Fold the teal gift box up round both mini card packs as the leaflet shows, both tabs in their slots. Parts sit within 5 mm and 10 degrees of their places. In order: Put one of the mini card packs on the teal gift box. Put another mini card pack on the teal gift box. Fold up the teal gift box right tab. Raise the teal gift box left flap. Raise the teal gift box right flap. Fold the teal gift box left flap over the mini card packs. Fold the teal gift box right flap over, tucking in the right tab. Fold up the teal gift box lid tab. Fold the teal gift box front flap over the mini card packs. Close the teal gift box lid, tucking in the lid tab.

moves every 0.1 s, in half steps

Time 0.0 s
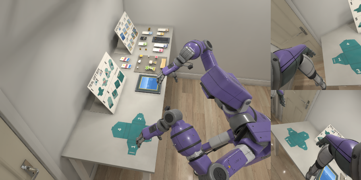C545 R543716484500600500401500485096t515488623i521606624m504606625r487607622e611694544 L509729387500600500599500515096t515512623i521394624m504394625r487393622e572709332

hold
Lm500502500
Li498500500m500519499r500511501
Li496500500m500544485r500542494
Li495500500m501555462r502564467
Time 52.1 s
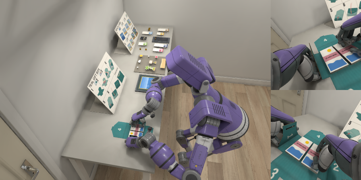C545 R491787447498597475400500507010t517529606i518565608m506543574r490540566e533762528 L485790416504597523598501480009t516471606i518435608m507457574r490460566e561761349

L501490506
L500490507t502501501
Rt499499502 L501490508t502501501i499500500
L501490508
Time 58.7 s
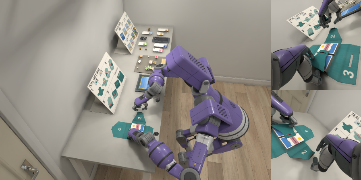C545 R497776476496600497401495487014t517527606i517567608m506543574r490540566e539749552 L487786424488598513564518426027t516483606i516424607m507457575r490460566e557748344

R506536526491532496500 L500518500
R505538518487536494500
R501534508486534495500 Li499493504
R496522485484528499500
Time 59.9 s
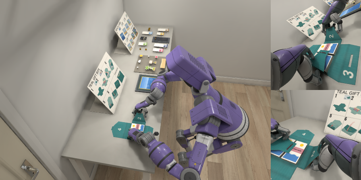C545 R496785465491590458402501521014t517527606i517567608m506543574r490540566e547763549 L487786424488598514564518426027t516483606i516424607m507457575r490460566e557749344

R494526484
R496524485502500501500
R495520487508500499500t501501500 Li498492504
R494514488519500497500
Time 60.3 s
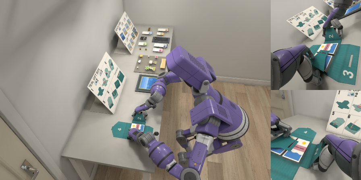C545 R495790463492592462402500521013t517527606i517567608m506543574r490540566e547766547 L487786424488598513564518426027t516483606i516424607m507457575r490460566e557749344

R495506487526500494500
R496500488523500494500t501500500e460486462
R497498490517500497500 Li498492504e496500502
R497494493508500499500i500499500
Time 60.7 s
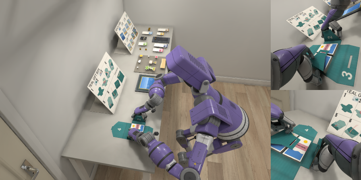C545 R495790462494597475402499522013t516528606i517567608m506543574r490540566e540764540 L487786425488598513564518425028t516483606i516422607m507457575r490460566e556748344

R497490493
R497488493t502499501
R497488493
R499490492 Li499495504
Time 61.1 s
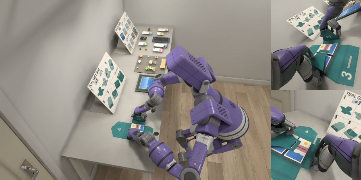C545 R494787461494597476402500522013t517527606i517567608m506543574r490540566e538763538 L487786425488598514564518425028t516483606i516422607m507457575r490460566e556748344

R497490490
R497492490t502499501 Li499496504
R497494493
hold
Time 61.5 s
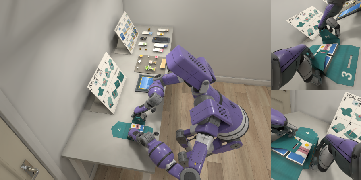C545 R494786459494597476402500521013t518527607i517567608m506543574r490540566e537762536 L487786425488598514564518425028t516483606i516422608m507457575r490460566e556748344

Li499497504
hold
Rt501499500
R498502499502500501500t501496500i500503500 Li499497504
R500498497505500513500t500490501i499508500 Li499498504
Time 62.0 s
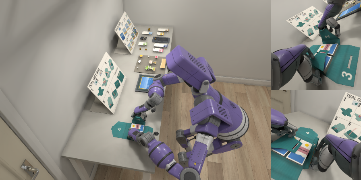C545 R494786459494597476402500521013t518527607i517567608m506543574r490540566e537762536 L487786425488598514564518425028t516483606i516422608m507457575r490460566e556748344

R502494497509498529500t499488500i499509499
R503494495512498535500t498488500i499506500
R501492496514496536500t499492499e497498498
R499490494513490534500i500501500e495492504
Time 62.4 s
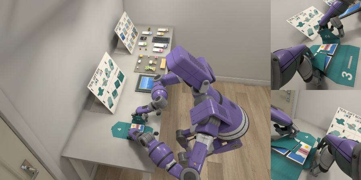C545 R494784459472595484405475518031t516514607i516576608m506543574r490540566e537763536 L487786425488598514564518425028t516483606i516423608m507457575r490460566e556748344

R499488494514484529500t500498498e498488510 Li499498503
R497490493514478522500t500499498
R495496494512472514500t500501499i500499500 Li499499503
R493500493511466505500t500505499i500497499m500500499r500500499
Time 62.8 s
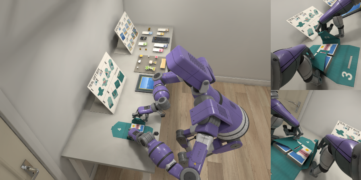C545 R493782458458590487409458500031t516514607i516576607m506543574r490540566e537760539 L487786425488598514564518425028t516483606i516423608m507457575r490460566e556748344

R492500490510464502500t500508499i500494499m501500497r500500497
R492502490510464500500t500502499i500501500m501500500r500500501e500466534
R493504493508462499500i499504501m500500501e502462536 Li499499503
R492508494508462496500r500500502 Lt500499500
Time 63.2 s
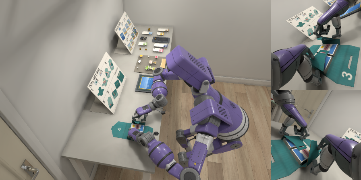C545 R492782456461591483413458473026t516518606i516575607m507543574r490540566e537753547 L487786425488598514564518425028t516483606i516423608m507457575r490460566e556748344

R492514494510464492500t500499500i499504501 Li499500503
R492518494510466490500
R492518494509470491500
R493512495506482492500
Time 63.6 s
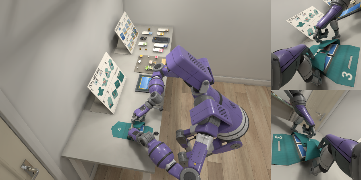C545 R491785455471594481421465450028t516517606i516578608m506543574r490540566e537747551 L487786425488598514564518425027t516482607i516423608m507457575r490460566e556748344

R495506494506496492500i500499500
R499500492505508493500
R499500492503516495500 Li499500502
R500500493502524497500i500499500e482508470 Lt501500500
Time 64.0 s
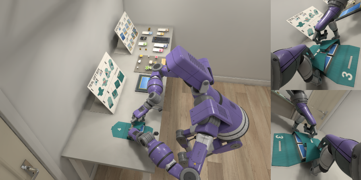C545 R491785454475595484419470450028t516517606i516577608m506543574r490540566e535746548 L487786425488598514564518425027t516482607i516423608m507457575r490460566e556748344

R499498494500530497500
R499498494500522500500i500499500
Li499501503
R498500499500502500500t501500500
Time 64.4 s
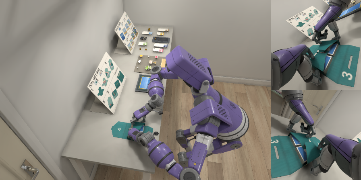C545 R491785453473596489412471463028t516517606i516577608m506543574r490540566e532748543 L487786425488598513564518425027t516482606i516423607m507457575r490460566e556748344

hold
Lt501501500
L500512497502502501500
Rt501500500 L498506496507504505500
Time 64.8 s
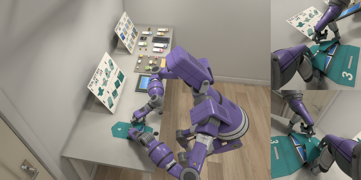C545 R491785453474596489411471464028t516517606i516576608m506543574r490540566e532748543 L487786425487598515563519425027t516483607i516424608m507457575r490460566e556748344

Ri500499499 L498506496507504505500t501500500
L497504498503500502500i499500501
R498502499500498500500 L497504498502496501500
R498502496 L500504497500492500500t500499500i499500500
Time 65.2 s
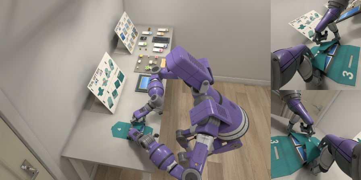C545 R491785453474596488412471463027t516517606i516576607m506543574r490540566e532748543 L486786425485597518562524425027t517483607i516424609m507457575r490460566e558748343

R498500496500496500500 L501504496500488500500
L500504497500486500500t500499500i500500499
R498500499500498500500i500500501 L500504497500488500500
Ri500501501 Li500500499
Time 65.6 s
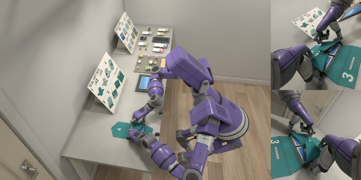C545 R491785452474596488412471461027t516517606i516576607m506543574r490540566e532748543 L486786424483597517568524431027t516482607i516424608m507457575r490460566e559748342

L500502500500496500500t501500500
Li500500499
Lt501501500
hold
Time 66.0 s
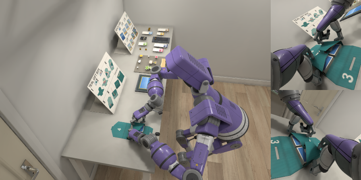C545 R491785452474596488413471461028t516517606i516576608m506543574r490540566e532748543 L486786424483597517569524432027t516482606i516424607m507457575r490460566e560748342

hold
Rt500501500 L500500497500498500500
R500502503500502500500 L501500496500496500500
L501500496500494500500
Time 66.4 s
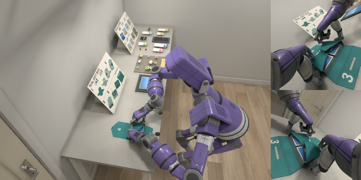C545 R491785452474596488412471462027t516518606i516576608m506543574r490540566e532748543 L486786424482597517570524433027t516483606i516423607m507457575r490460566e560748342

R500502503500502500500 L500500497
L500500497
R500502500t500499500 L500498497
R500502500 L498496499
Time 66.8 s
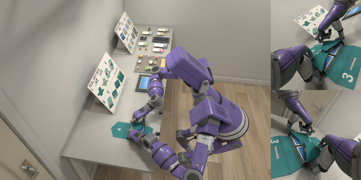C545 R491785452474596488412471462027t516518606i516576608m506543574r490540566e532748543 L486786423482597517571524434027t516483606i516423607m507457575r490460566e560748342

Ri499500500 L500494500i500501501
R500502500 L500494500
hold
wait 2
L499500502
